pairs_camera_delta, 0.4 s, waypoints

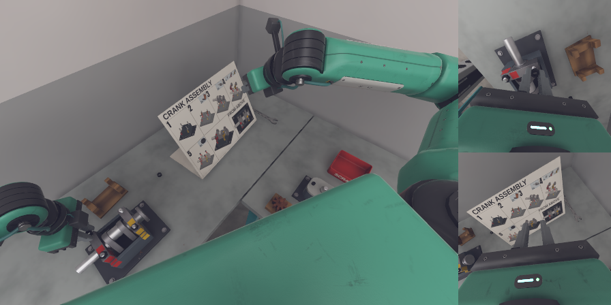R 61 -190 540, -36 -7 93, 86 -42 30, 25. L -388 222 514, 0 58 81, -30 -78 55, 16. Base. Head -22 54. Camera 682, 0 -59 -81

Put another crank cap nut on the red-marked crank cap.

R: position x=+0 y=+0 z=+0 rotation rx=+0.0 ry=-0.1 rz=+0.0 | L: position x=-1 y=+5 z=+0 rotation rx=+0.0 ry=+0.2 rz=-0.1 grip=-16 | head pan=-0.1 tilt=+0.0
